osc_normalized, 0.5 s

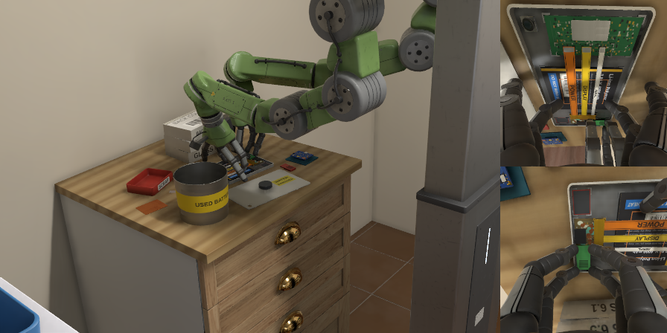R 530 35 918, 0 -3 -100, 13 99 -3, 12, tips 19 -14 146, 18 14 147, -18 15 146, -18 -14 146. L 510 133 913, -2 -27 -96, 99 -13 1, 126, tips 19 90 138, 18 -90 139, -18 -39 147, -18 42 148. Base. Camera -632 1231 1628, 63 -65 -41, -74 -67 -6

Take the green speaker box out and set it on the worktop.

[-0.005, 0.000, -0.057, -0.002, -0.007, -0.012, 0.80, 0.000, 0.000, 0.000, 0.000, 0.000, 0.000, 0.000, 0.000, 0.000, 0.000, 0.000, 0.000, -0.005, 0.000, 0.003, 0.000, 0.000, 0.000, -1.00, 0.000, 0.000, 0.000, 0.000, 0.000, 0.000, 0.000, 0.000, 0.000, 0.000, 0.000, 0.000, 0.000, 0.000, 0.000]
